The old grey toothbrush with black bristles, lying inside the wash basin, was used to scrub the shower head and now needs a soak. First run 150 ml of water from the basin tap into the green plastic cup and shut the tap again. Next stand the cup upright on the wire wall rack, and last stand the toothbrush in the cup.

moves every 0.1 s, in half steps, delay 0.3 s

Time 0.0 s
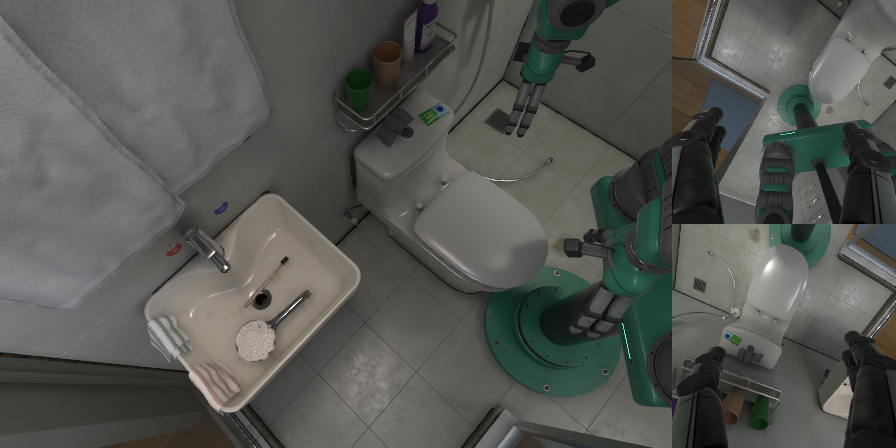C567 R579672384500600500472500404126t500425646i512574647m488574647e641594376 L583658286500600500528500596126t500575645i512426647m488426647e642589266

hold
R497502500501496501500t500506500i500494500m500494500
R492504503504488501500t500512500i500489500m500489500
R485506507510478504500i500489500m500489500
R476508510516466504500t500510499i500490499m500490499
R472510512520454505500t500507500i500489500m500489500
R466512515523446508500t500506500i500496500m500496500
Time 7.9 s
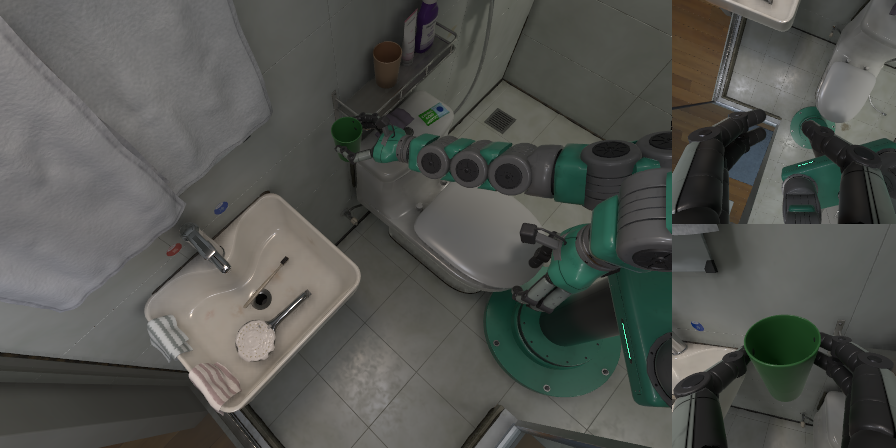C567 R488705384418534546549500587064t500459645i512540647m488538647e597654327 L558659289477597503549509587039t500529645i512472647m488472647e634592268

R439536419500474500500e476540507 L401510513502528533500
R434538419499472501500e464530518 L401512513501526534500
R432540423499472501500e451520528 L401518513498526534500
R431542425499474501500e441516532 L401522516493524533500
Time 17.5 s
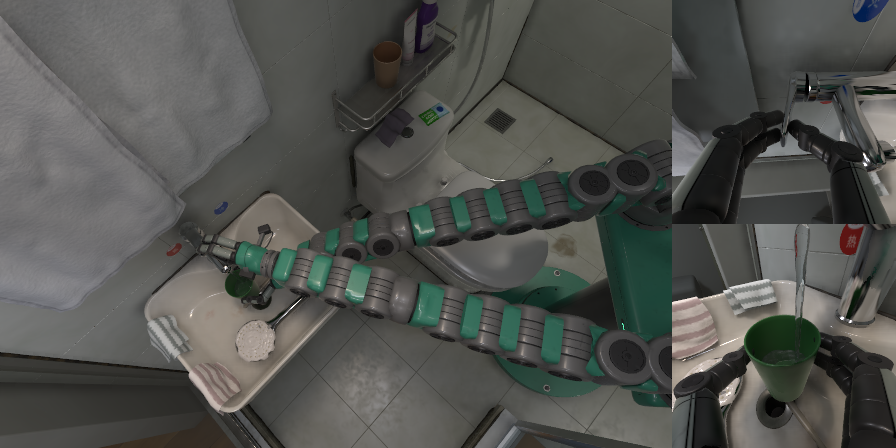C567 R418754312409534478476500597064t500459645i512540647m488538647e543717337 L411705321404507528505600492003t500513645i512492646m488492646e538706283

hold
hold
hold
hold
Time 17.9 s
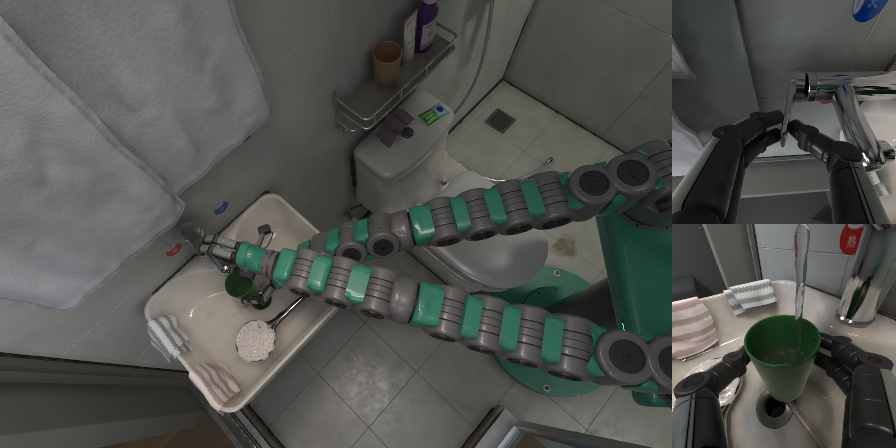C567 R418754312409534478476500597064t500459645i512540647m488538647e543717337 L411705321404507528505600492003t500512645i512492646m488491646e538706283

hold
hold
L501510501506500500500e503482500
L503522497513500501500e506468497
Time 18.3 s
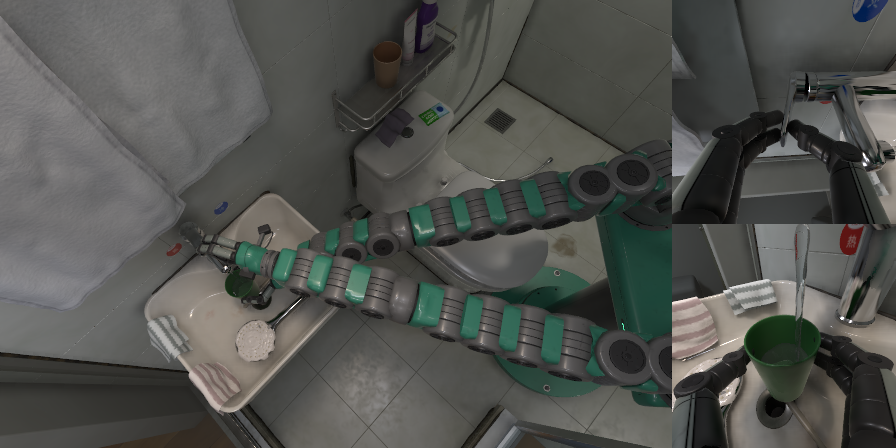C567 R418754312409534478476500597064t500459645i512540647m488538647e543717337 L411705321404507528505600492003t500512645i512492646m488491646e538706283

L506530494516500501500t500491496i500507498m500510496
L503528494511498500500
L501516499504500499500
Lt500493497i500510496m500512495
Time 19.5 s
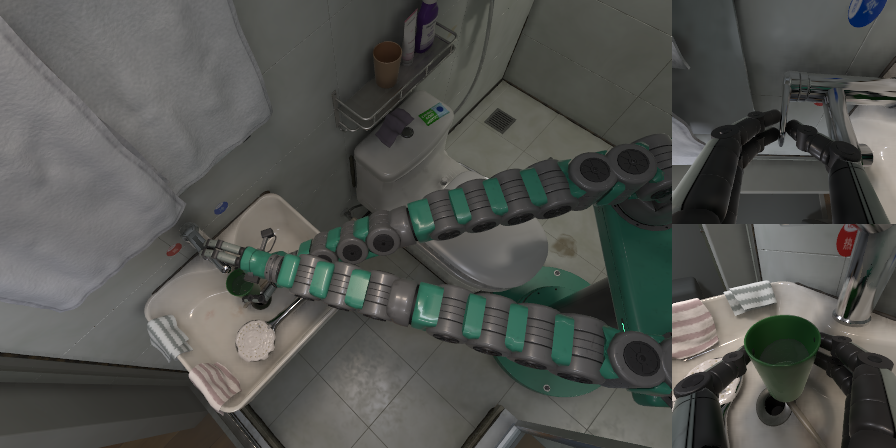C567 R420752314408533479478500597064t500459645i512540647m488538647e543710341 L411709320404505528505600499006t500511644i512488648m488487648e539701282

R549464536500506500500 L501498501t500509500i500491499m500491499
R556460543501508499500 Lt500511500i500489499m500490499
R560452544499510499500 Lt500509501i500492499m500493499
R563452550499514499500 L503498500
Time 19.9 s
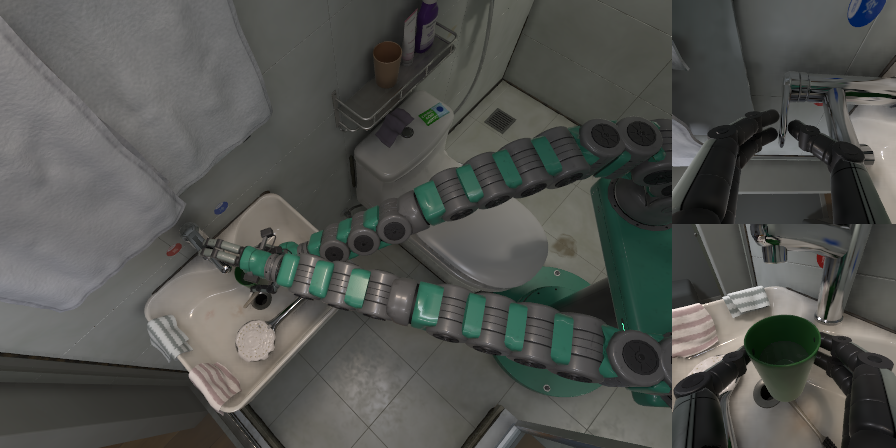C567 R428747321407533483482500598064t500459645i512540647m488538647e549698347 L411709320404505528505600499013t500515645i512485647m488484648e539701282

R567446551499518499500 L513498498
R569444553500520497500 L527498493
R567442554500520497500 L541498487
R566444556499522499500 L548502485501500496500
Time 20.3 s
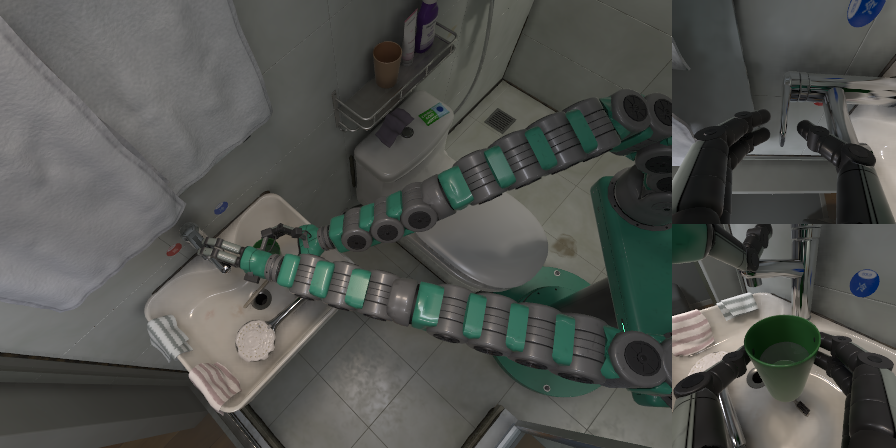C567 R442737331406533492491500600064t500459645i512540647m488538647e561683347 L412708320404504529504600499029t500524645i512477647m488477647e539699282

R569442561499524499500e564438445 L552506486504500490500
R570442565500526500500e556430443 L549514489508498486500
R570440568500526500500e546424450 L545526496512496479500
R572444567499526499500e542426460 L541530501517496474500
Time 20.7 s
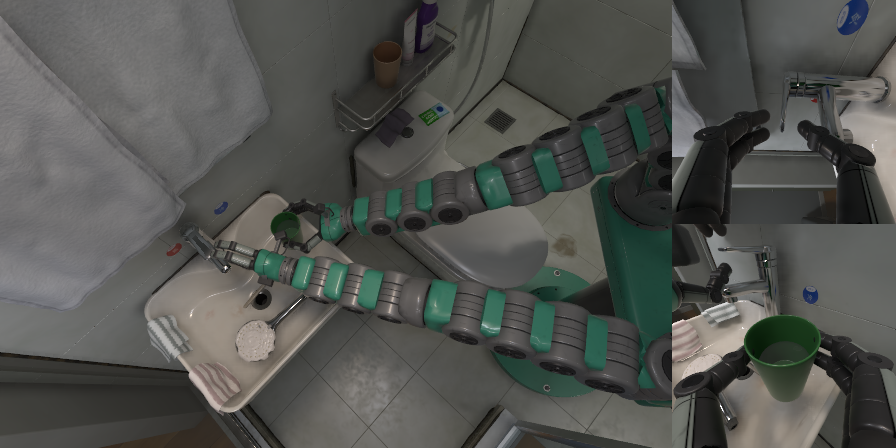C567 R456727345406534506506500600064t500459645i512540647m488538647e576672339 L422709317404506528506600501030t500524645i512477647m488477647e546685280

R573450568499528499500 L540536502517496471500
R573450571499528499500 L538538501517496471500
R571456577499528499500 L534534505517494471500
R566460578499528499500e537462491 L526538505518494473500
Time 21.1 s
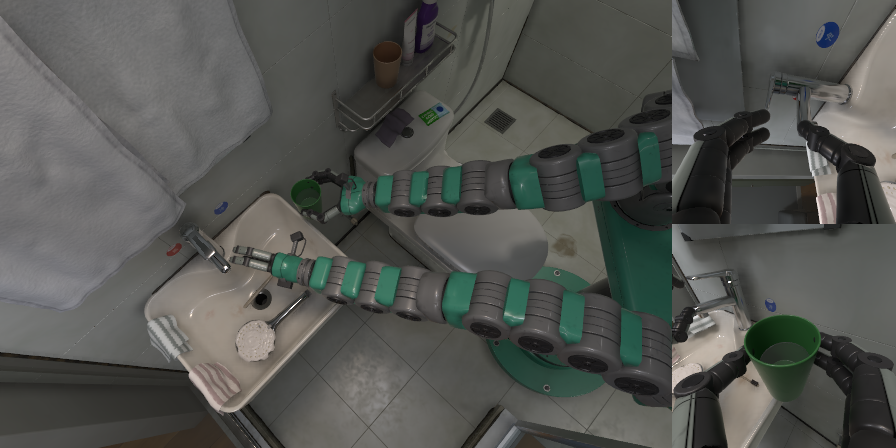C567 R470715360408533522523500597064t500459645i512540647m488538647e586659331 L431715317405518527522597512030t500524645i512477647m488477647e553677282

R564468587500530500500e525462502 L514544508518492473500
R561476590499530499500 L506546511518490476500
R555478587499528499500 L500544517517490477500
R549482581500526500500 L499544516515490479500
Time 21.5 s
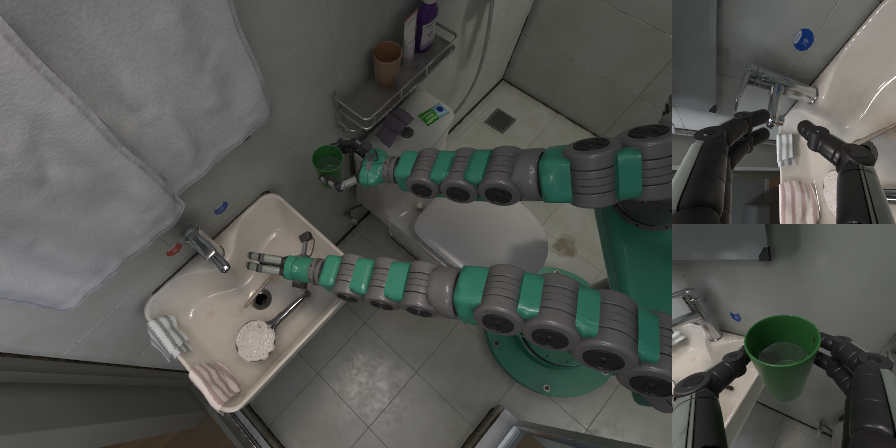C567 R483706378414533539542500591064t500459645i512540647m488538647e593651330 L437724318409532526538589526030t500524645i512477647m488477647e556675284

R539488563500522500500 L499534513512490481500
R526494545499516499500 L500524508508492486500
R518494534499512499500 L502520507508494489500
R515492534499512501500 L503520508507496490500
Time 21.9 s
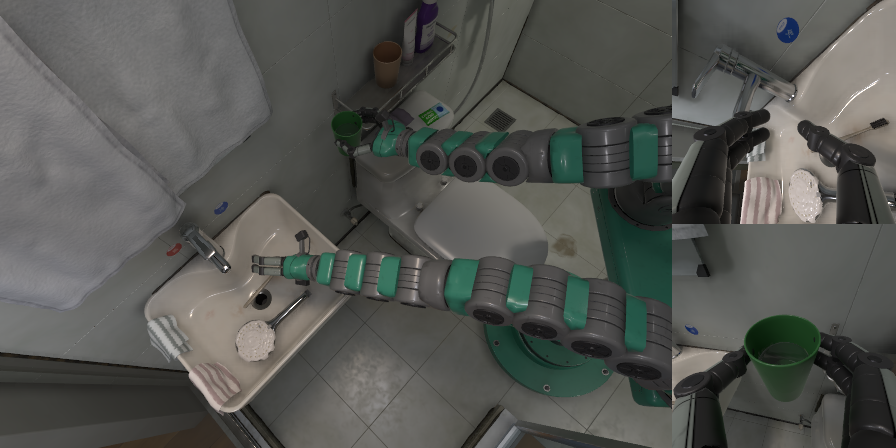C567 R493703396423533554557500582064t500459645i512540647m488538647e595644336 L436732321413542524548579538030t500524645i512477647m488477647e552675288

R516492538499512501500 L503524503507494490500
R518494565500516500500 L503538503510490484500
R520496589500522500500 L501552504514488480500
R516506599500522500500 L497560509515486479500
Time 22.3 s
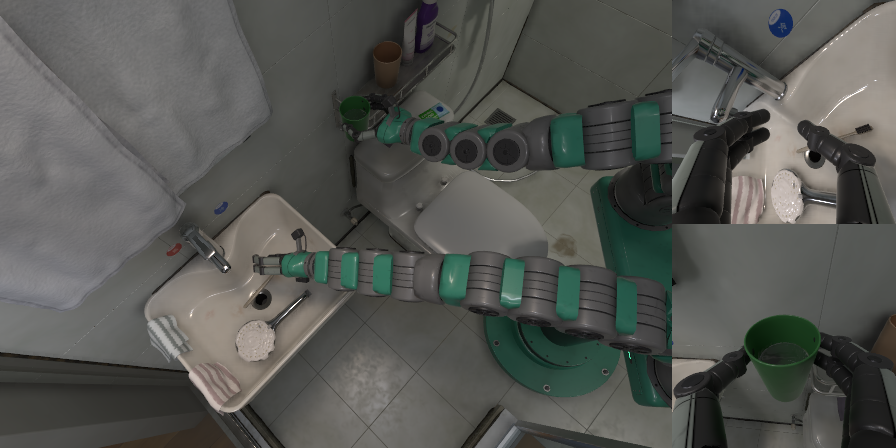C567 R497701404427534560564500577064t500459645i512540647m488538647e594640341 L436736323415547525553572544030t500524645i512477647m488477647e551677291

R510516590500518500500 L492556517517486480500
R501532574500512500500 L488562521515486481500
R497542552 L482568522515484484500
R495542534501502501500 L481568523515484487500
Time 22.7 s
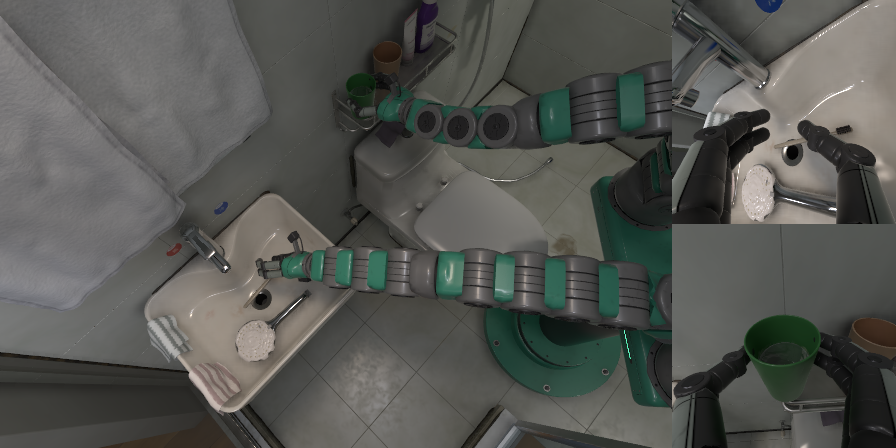C567 R501702424437534570574500567064t500459645i512540647m488538647e590639353 L436748325421557523559558557030t500524645i512477647m488477647e549687297

R497530520 L483564523514486488500e480590517
R499514510 L486550520511490491500e482566505
L490534513508494497500e487546499
R500500500 L494516506e494522497
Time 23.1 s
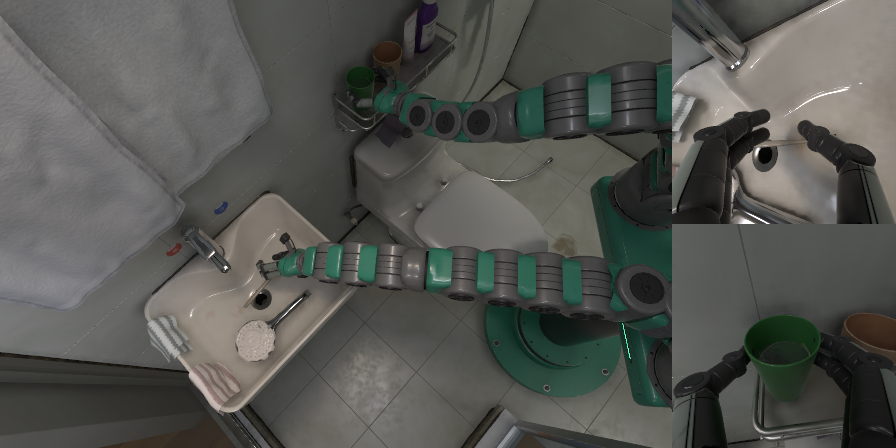C567 R500710432439534571576500565064t500459645i512540647m488538647e585647357 L433762330426564522558544568030t500524645i512477647m488477647e546707303

Le499506499
R501500499 L500500500500500500500
hold
L501502501
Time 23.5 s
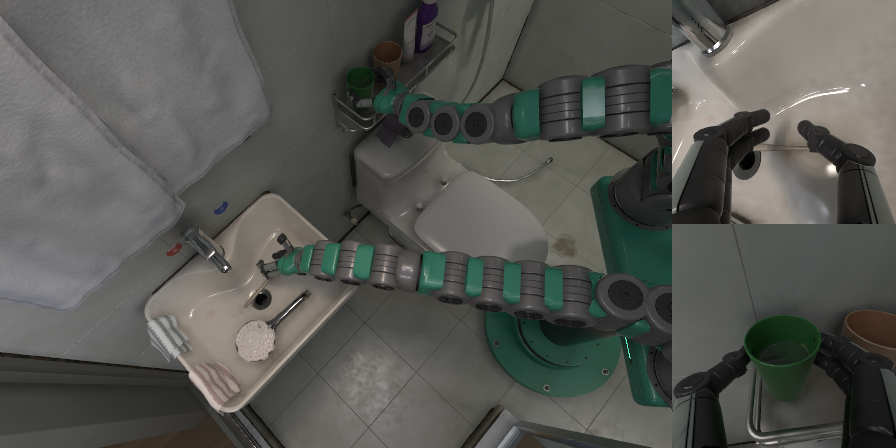C567 R500711432439534571576500565064t500459645i512540647m488538647e584647357 L431766331426564522557541571030t500524645i512477647m488477647e544714303

R500500500
R499504501 L500500500
R496512501
R497520503
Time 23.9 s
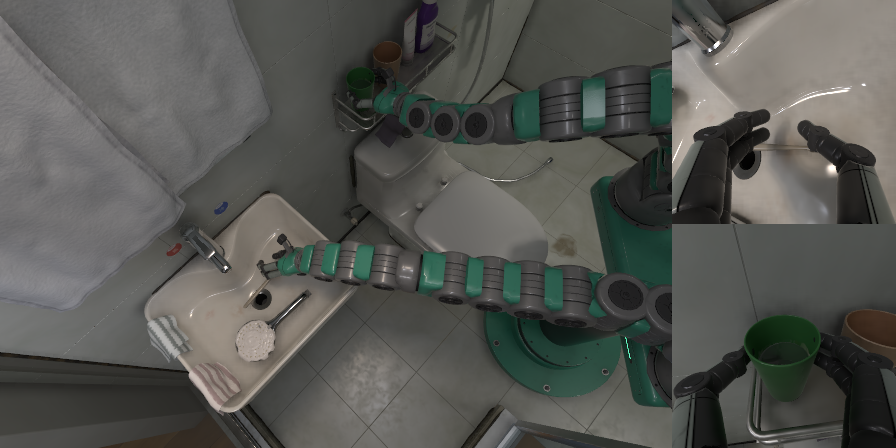C567 R500711432439534571576500565064t500459645i512540647m488538647e584647357 L431767332426564522557541571030t500524645i512477647m488477647e544714303

R497524503
R499520501
R500512500
R500506500
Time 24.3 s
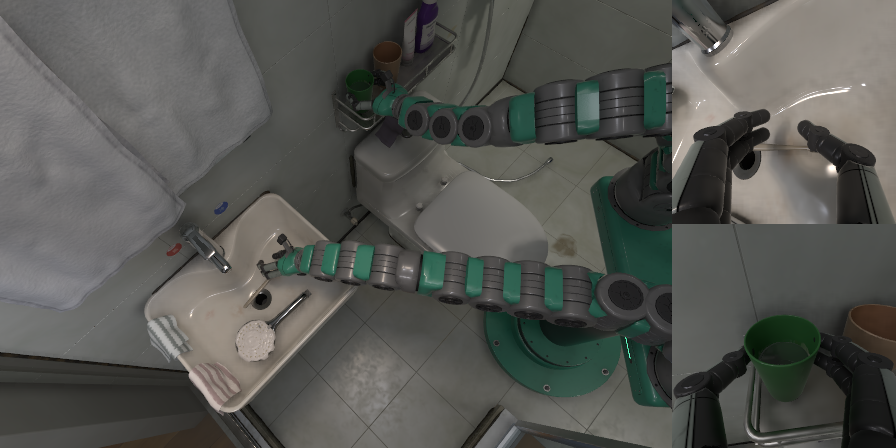C567 R499714433439534571576500565064t500459645i512540647m488538647e583650357 L431766332426564522557541571030t500524645i512477647m488477647e544714303

hold
hold
hold
Rt500512499i500490499m500490499 L496506501503498500500e497506497
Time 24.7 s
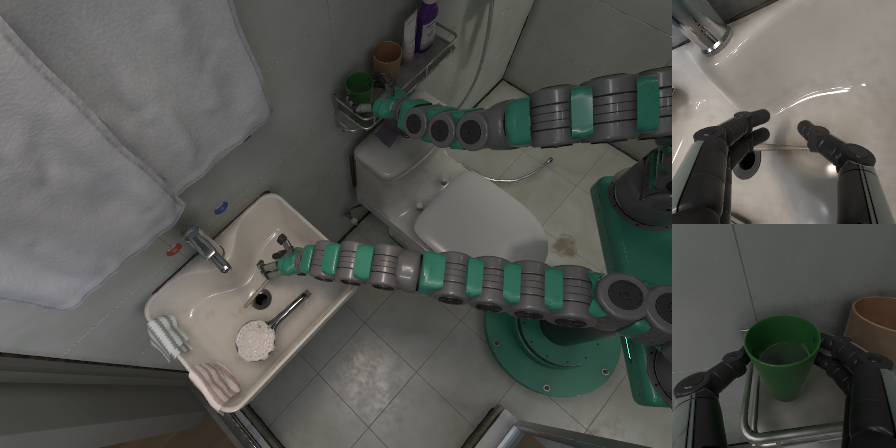C567 R499716433439534571576500565064t500459645i512540647m488538647e582652357 L431766332426564522557541571030t500524645i512477647m488477647e544714303

Rt500499500i500499500m500499500 L492512506504496501500e493516496
Ri500501500m500501500 L487520507506496503500e490534493
R501500499t500499500i500502500m500502500 L487526510507496504500e491550492
R506496491t500499500i500502500m500502500 L489528506506496503500e493550490
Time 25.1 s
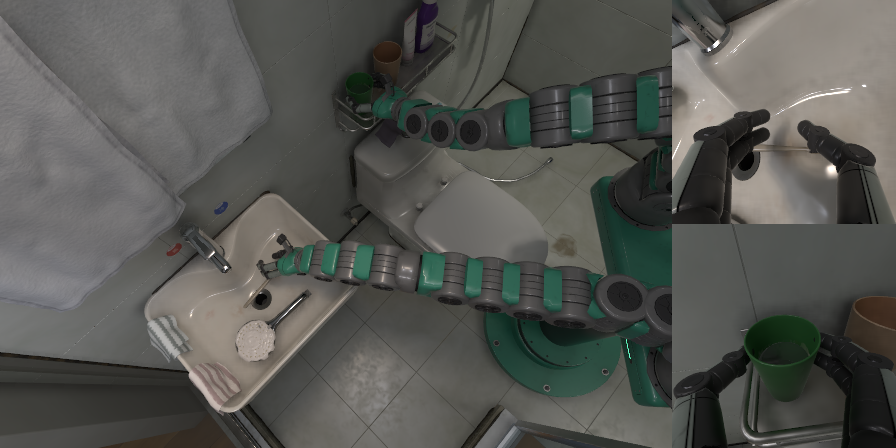C567 R499716433439534571576500565065t500457645i512541647m488538647e582652357 L430768332426564521556540573030t500524645i512477647m488477647e543716302

R514490483t500498500i500503500m500503500 L494530503504498501500
R526482470t500492500i500508500m500510500 L501522496504496499500e499496496
R536476457t500493500m500510500 L508514491503496497500e501458501
R540470447 L520506486498494493500e504440507
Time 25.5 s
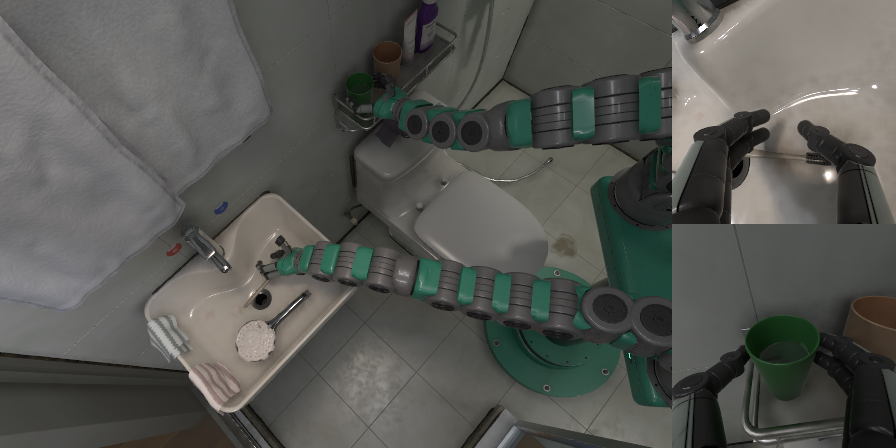C567 R501715431438534571576500565070t500455645i512543647m488540647e584651355 L429774333425562522553538576030t500524645i512477647m488477647e542725301

R539468440499498499500 L524504478498492490500
R529472439499492496500e545468457 L527500478498488487500t500501500
R510470435499484496500e543476458 L525502477496486485500
R493472432497476497500e542490457 L522500477496484485500
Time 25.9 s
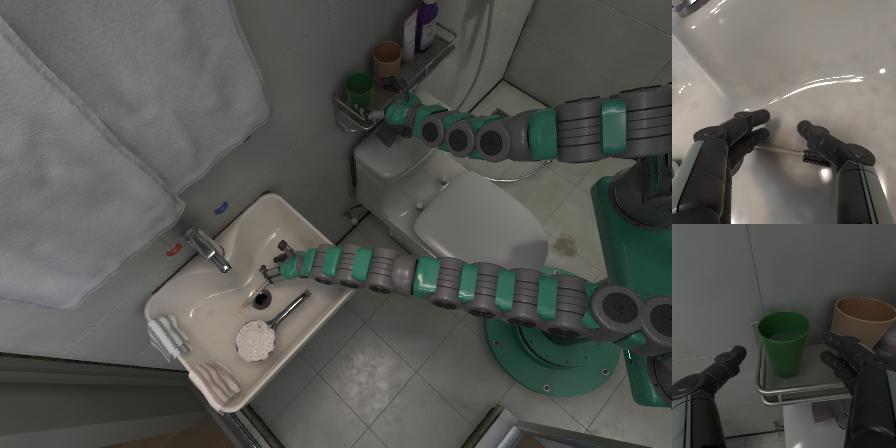C567 R509710421438534570575501566084t500449645i512550647m488550647e592646344 L432775330426565519551535578029t500523645i512477647m488477647e543715302

R485478432496472496500e536492468 L522500477497482486500
R482480435497470494500e528464502 L521500478500480486500t500502501
R481480434496468493500e523438539 L520502483501478484500
R479480432496466493500e521432559 L518502481503478486500
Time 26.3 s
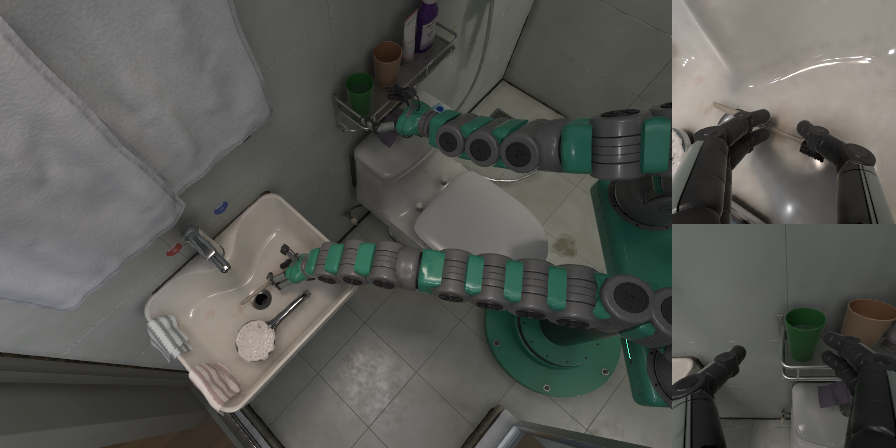C567 R508704407428536559564500577085t500449645i512550647m488550647e601643335 L437776325432572510546532583029t500523645i512477647m488477647e545711305

R478478431497466494500e519440563 L518504484501480487500t500501500e499510507
R478480434497468494500e517450563 L514504488501484490500e496500501
R478480442496472496500 L510504490501490493500e494498497
R484484456497478497500 L506504494500494494500e497500497
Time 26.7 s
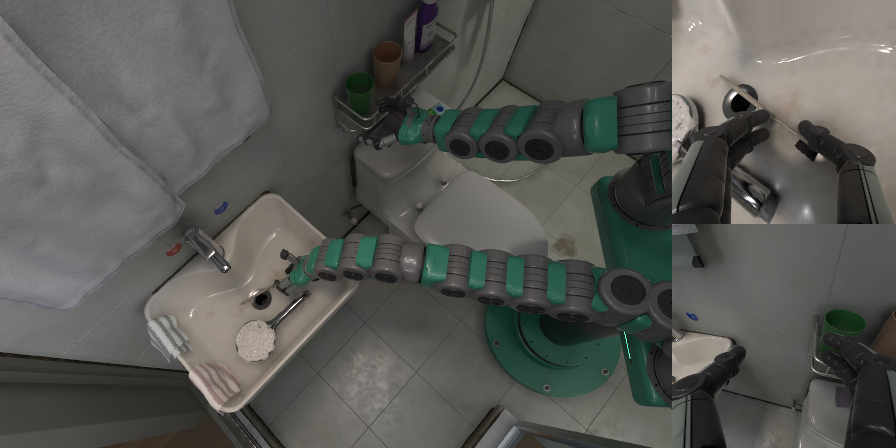C567 R504700392418541541544499590085t500448645i512550647m488550647e605631344 L441776321438579502536526590030t500524646i512477647m488477647e546712307

R490488473499484499500 Le497504497
R496494487
R499498496
Lt500502501
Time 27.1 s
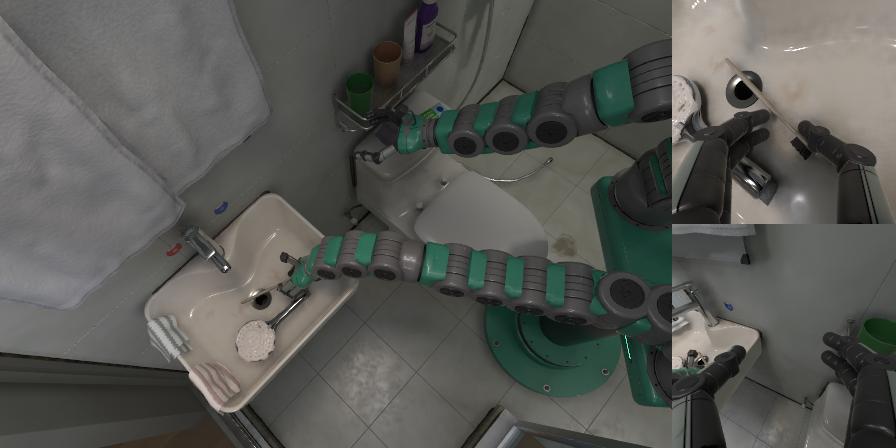C567 R501697382414543527530500595085t500448645i512550647m488550647e607625353 L443776320441581499532524592030t500524645i512477647m488477647e545712307

hold
hold
L504504504501498499500
L509504508503494497500
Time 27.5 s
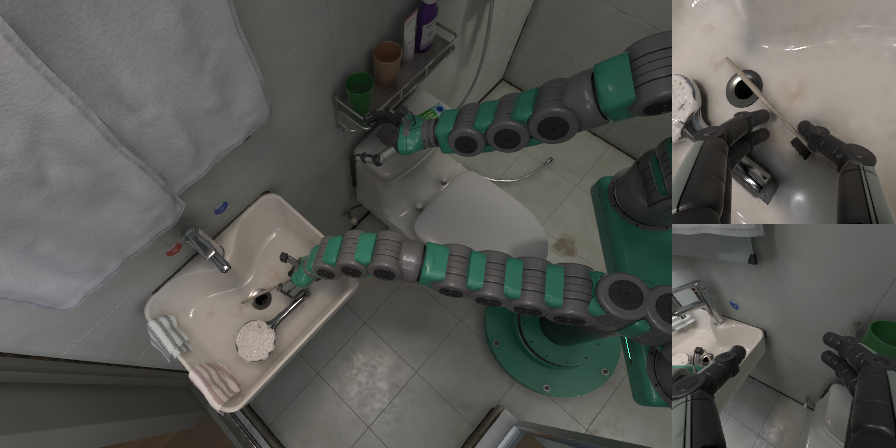C567 R501697382414543526529500596085t500448645i512550647m488550647e607625354 L443776320441581499532524592030t500524645i512477647m488477647e545712306

L514506514503490494500e502506513
L520506517503486491500t500503501e500502514
L520506517503488491500t500505501e499500510
R500500500 L513506513503490494500e497506506
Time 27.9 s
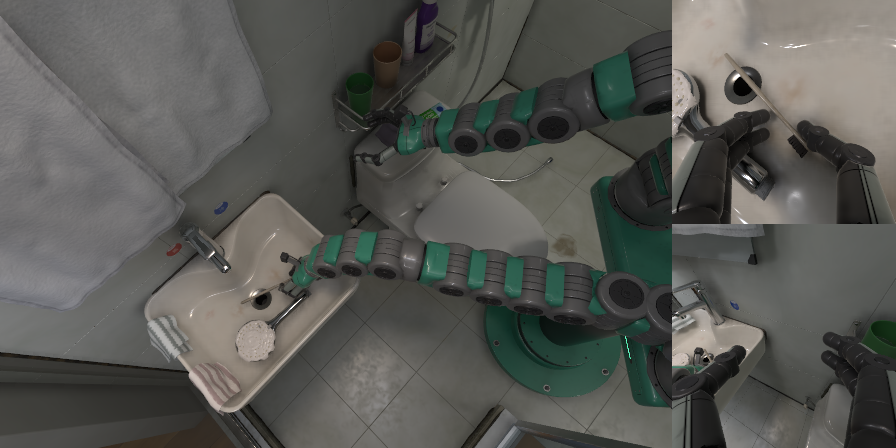C567 R501697382414543526529500596085t500448645i512550647m488550647e607625354 L444776321443582498528522594028t500522645i512477647m488477647e545712308

Lt500507502
L503504503
Lt500508502
Lt500508502
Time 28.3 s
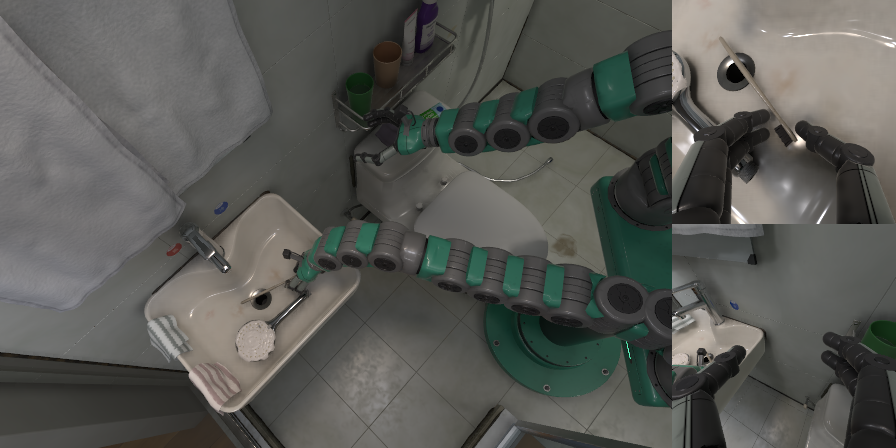C567 R501697382414543526529500596085t500448645i512550647m488550647e607625354 L447777323447584496522519596027t500521644i512477647m488477647e545711309

Lt500501501i500503500m500503500
Lt500497501i500505500m500505500
L500504503t500496501
Lt500496501i500505500m500505500
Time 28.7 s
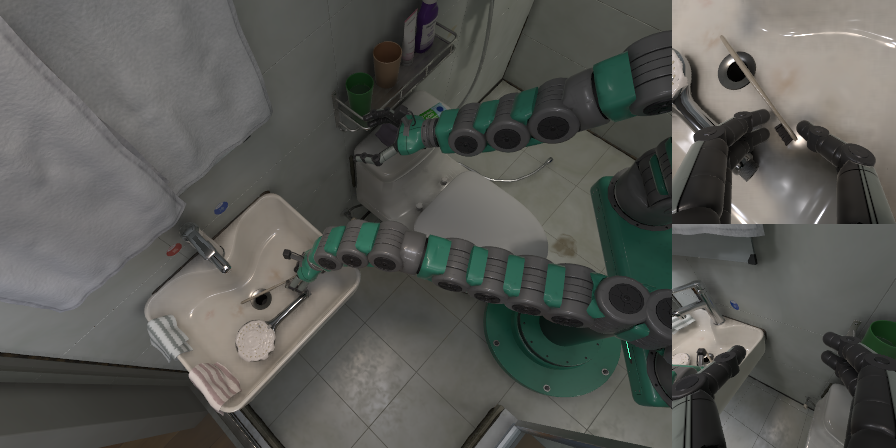C567 R501697382414543526529500596085t500448645i512550647m488550647e607625354 L447776323447585496522519596028t500522645i512477646m488477647e545710309

Lt500495500i500505500m500505500
Lt500495500i500505500m500505500
L499502501t500495500i500505500m500505500
L499502501t500495500i500505500m500505500
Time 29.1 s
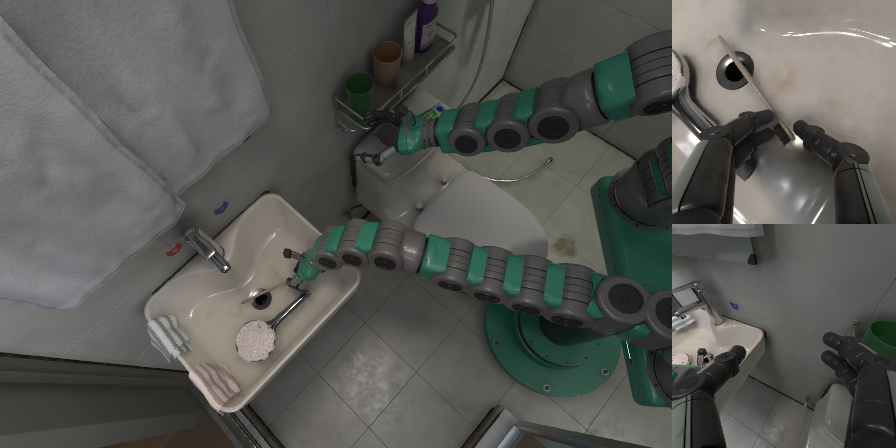C567 R501697382414543526529500596085t500448645i512550647m488550647e607625354 L447776324447585496522518596017t500517646i512483647m488483647e545710309

Lt500501500i500505500m500500499
Li500505500
Li500505500
Li500505500
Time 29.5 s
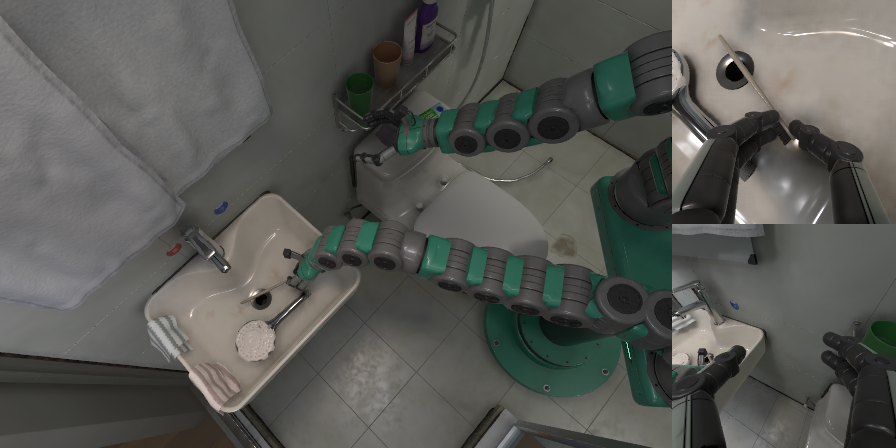C567 R501697382414543526529500596085t500448645i512550647m488550647e607625354 L447777324447585496522519596009t500514646i512489647m488485647e545711309

Lt500499500i500501500
Lt500495498i500502498m500503499
L500500500t500492497i500504497m500506498
L500494500t500492497i500505497m500507498
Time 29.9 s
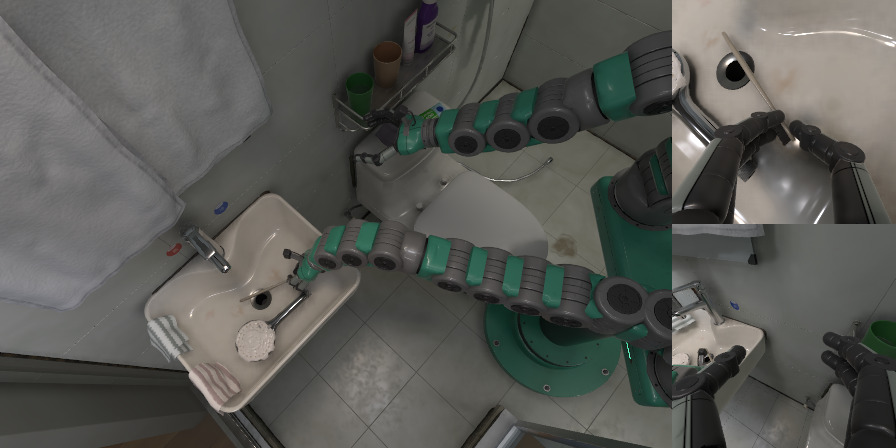C567 R501697382414543526529500596085t500448645i512550647m488550647e607625354 L447777323447585496522519596008t500514645i512494647m488484646e545711309

L499488501t500495498i500503499
L499484501t500500501i500499501m500504499
L500480500t500501501
L501472501m500499501
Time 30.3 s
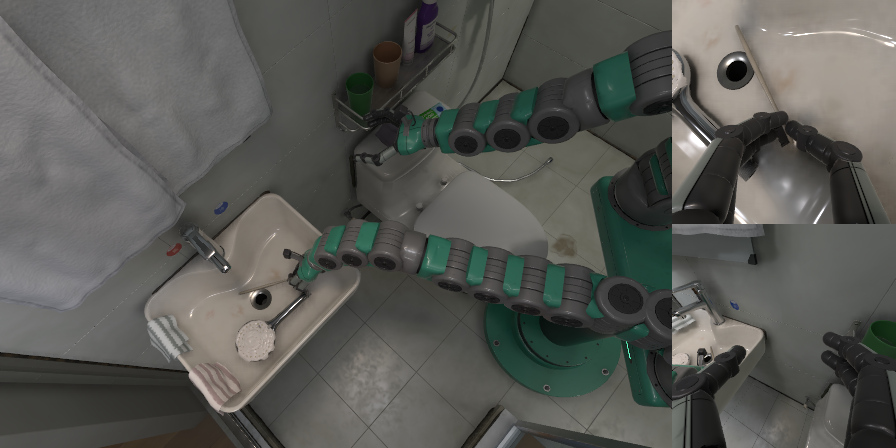C567 R501697382414543526529500596085t500448645i512550647m488550647e607625354 L447776324447585496522519596000t500508643i512497644m488488645e545710309

L501464501t500499500i500500501m500500501
L500454500t500501502i500499502m500499502
L500448500t500499501i500500501m500503501
L499462501t500498502m500504501
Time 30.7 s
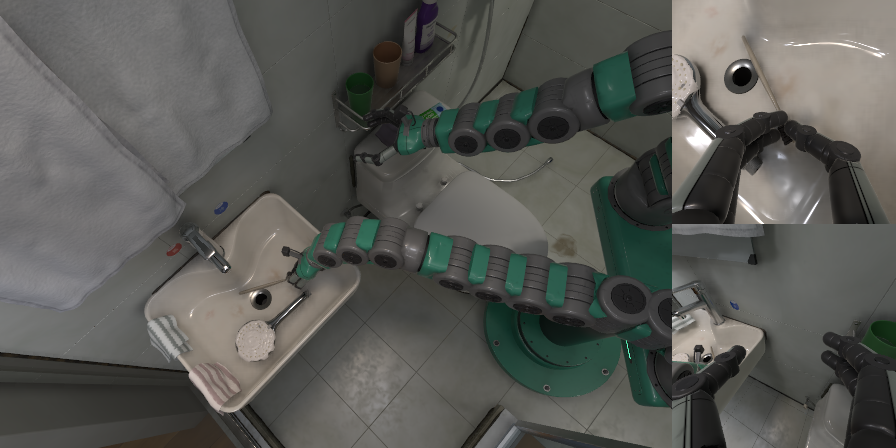C567 R501697382414543526529500596085t500448645i512550647m488550647e607625354 L447770324447585496522519596000t500509644i512496645m488488646e545706309

L499484501t500496500i500501500m500505500
Lm500505500
Lt500497499i500503499m500503499
Lt500494497i500505498m500505498
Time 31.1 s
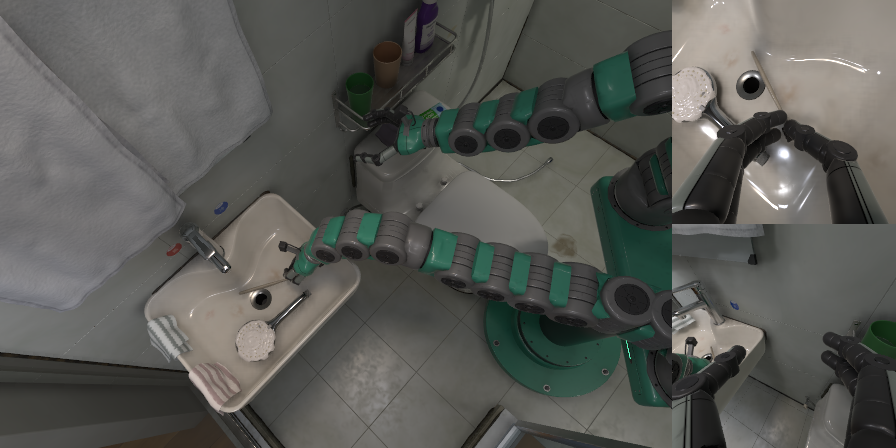C567 R501697382414543526529500596085t500448645i512550647m488550647e607625354 L447763324447584496522519596000t500507646i512495646m488491647e545703309

L500500500t500492496i500507497m500506497
L493504502500504503500t500497497i500502498m500501498
L487508502502506507500t500509500i500491500m500491500
L480514503503510511500t500518501i500484500m500483501
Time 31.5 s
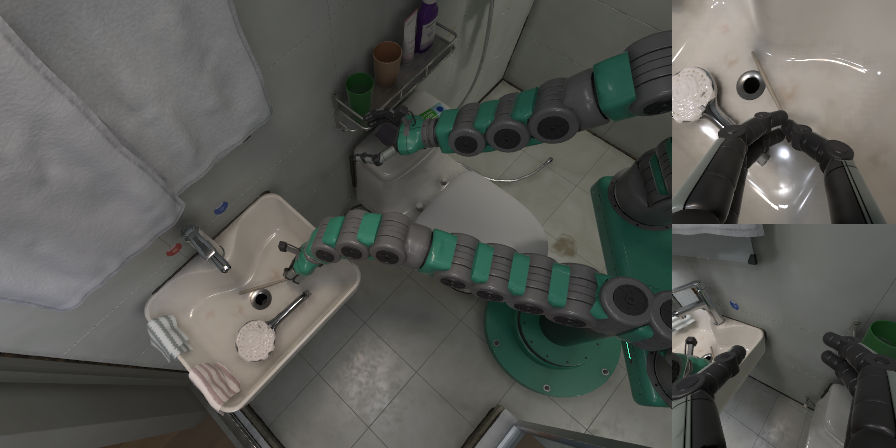C567 R501697382414543526529500596085t500448645i512550647m488550647e607625354 L447763324447585496522519596000t500505645i512497646m488495646e545703309

L475514506504514515500t500518502i500483501m500483502
L473518505506516517500t500513501i500486501m500488501
L473518505506516517500
L479524502503512514500
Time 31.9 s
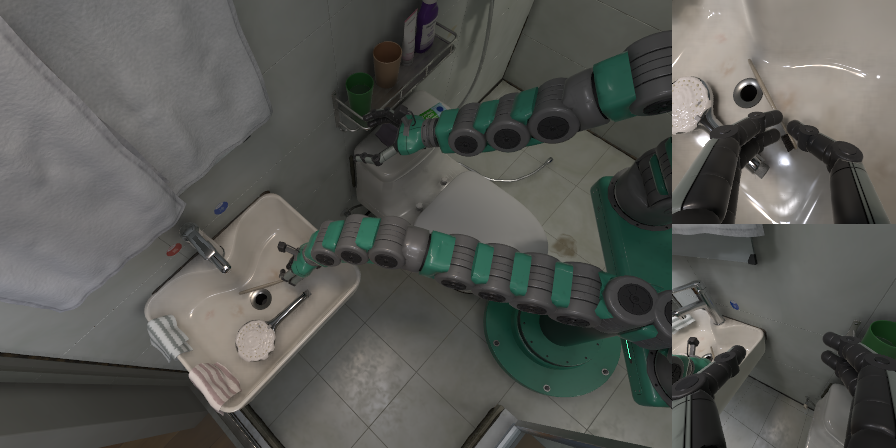C567 R501697382414543526529500596085t500448645i512550647m488550647e607625354 L443765325441581501527519594017t500519645i512485646m488483646e545702307

L486526503502508510500
L493524504
L499524501
L499522501
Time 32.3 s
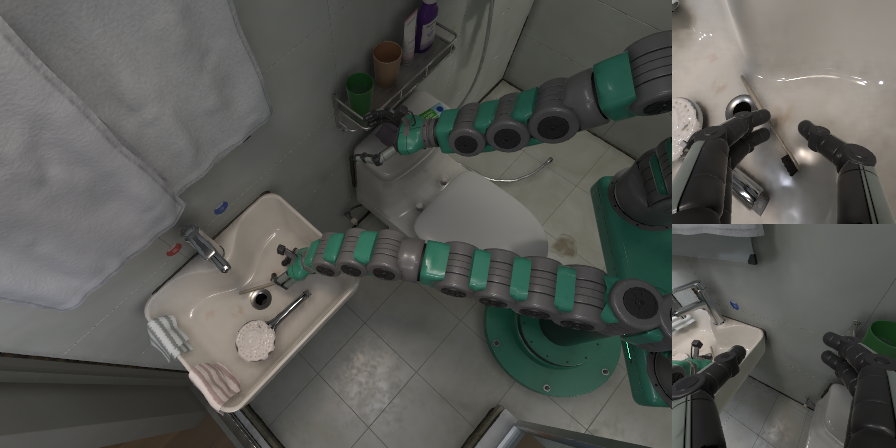C567 R501697382414543526529500596085t500448645i512550647m488550647e607625354 L439770326434575508534520592030t500524645i512477647m488477647e544703304

L500522503
L499516507
L497508511
L495502514
